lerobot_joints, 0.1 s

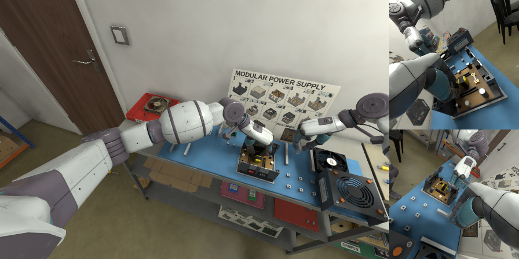R joints 56 55 -45 93 98 -76 -62, 644 -305 953, 0 1 -100, 8 100 1, 0, tips 22 45 153, 24 75 154, 9 56 78. L joints 62 24 -65 94 79 -56 -40, 612 -145 904, 5 -18 -98, 4 98 -18, 9, tips 21 -38 153, 26 -80 155, 9 -56 79. Torso joints 541. Base. Head 14 48. Camera 141 19 1517, 64 17 -75, 25 -97 0
{"right_j1.pos": 56.3, "right_j2.pos": 55.2, "right_j3.pos": -45.2, "right_j4.pos": 92.7, "right_j5.pos": 98.1, "right_j6.pos": -75.5, "right_j7.pos": -61.9, "right_grip.pos": 0, "right_thumb_x.pos": 22.1, "right_thumb_y.pos": 45.2, "right_thumb_z.pos": 153.2, "right_index_x.pos": 23.8, "right_index_y.pos": 74.8, "right_index_z.pos": 154.5, "right_middle_x.pos": 8.9, "right_middle_y.pos": 55.9, "right_middle_z.pos": 78.2, "left_j1.pos": 62.3, "left_j2.pos": 23.8, "left_j3.pos": -64.9, "left_j4.pos": 94.2, "left_j5.pos": 78.8, "left_j6.pos": -56.2, "left_j7.pos": -40.0, "left_grip.pos": 8, "left_thumb_x.pos": 21.4, "left_thumb_y.pos": -38.0, "left_thumb_z.pos": 152.8, "left_index_x.pos": 25.8, "left_index_y.pos": -79.7, "left_index_z.pos": 155.0, "left_middle_x.pos": 9.1, "left_middle_y.pos": -55.7, "left_middle_z.pos": 78.9, "t1.pos": 540.6, "forward.pos": 0.0, "left.pos": 0.0, "turn_left.pos": 0.0, "pan.pos": 14.3, "tilt.pos": 48.3}

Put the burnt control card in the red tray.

{"right_j1.pos": 56.3, "right_j2.pos": 55.2, "right_j3.pos": -45.2, "right_j4.pos": 92.8, "right_j5.pos": 98.1, "right_j6.pos": -75.5, "right_j7.pos": -61.9, "right_grip.pos": 0, "right_thumb_x.pos": 22.5, "right_thumb_y.pos": 52.9, "right_thumb_z.pos": 151.0, "right_index_x.pos": 24.9, "right_index_y.pos": 66.2, "right_index_z.pos": 152.1, "right_middle_x.pos": 8.9, "right_middle_y.pos": 56.0, "right_middle_z.pos": 78.2, "left_j1.pos": 59.2, "left_j2.pos": 25.1, "left_j3.pos": -62.0, "left_j4.pos": 94.0, "left_j5.pos": 84.2, "left_j6.pos": -53.0, "left_j7.pos": -46.1, "left_grip.pos": 0, "left_thumb_x.pos": 24.4, "left_thumb_y.pos": -62.2, "left_thumb_z.pos": 145.0, "left_index_x.pos": 28.2, "left_index_y.pos": -53.6, "left_index_z.pos": 145.6, "left_middle_x.pos": 9.1, "left_middle_y.pos": -55.5, "left_middle_z.pos": 79.5, "t1.pos": 540.7, "forward.pos": 0.0, "left.pos": -0.1, "turn_left.pos": 0.0, "pan.pos": 14.3, "tilt.pos": 48.3}
